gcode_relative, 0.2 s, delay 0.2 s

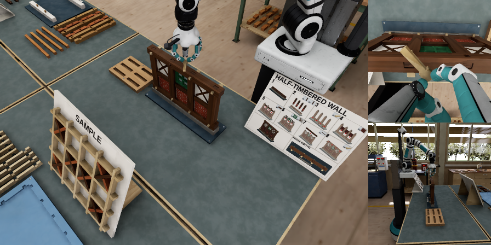R 430 -272 355, -2 -3 -100, -79 -61 3, 114, tips 0 28 100, 14 -2 145, 49 68 145, -49 67 145, -11 -2 144. Base. Camera 1013 269 1007, -43 -41 -81, -68 73 -1

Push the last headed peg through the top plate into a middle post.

G91 G1 X-42.6 Y-25.5 Z-20.0 A-0.1 B-1.4 C-13.2 S113.8
